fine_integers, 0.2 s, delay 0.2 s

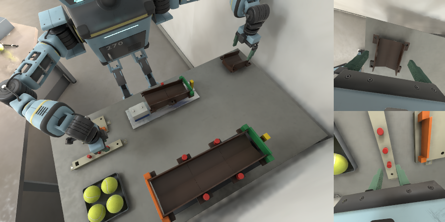R 569 -289 72, 0 1 -100, -100 0 0, 36. L 432 553 104, -1 1 -100, 100 0 -1, 110. Base. Camera 906 -89 794, -44 15 -89, 45 89 -7
56888,-28851,7176,-22138,22148,82,3642,43187,55283,10427,-22141,-22134,25,10965,0,0,0

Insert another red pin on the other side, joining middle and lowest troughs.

56846,-28755,4241,-22176,22172,-13,3642,43078,55108,6933,-22202,-22190,-70,10965,-8,16,-1
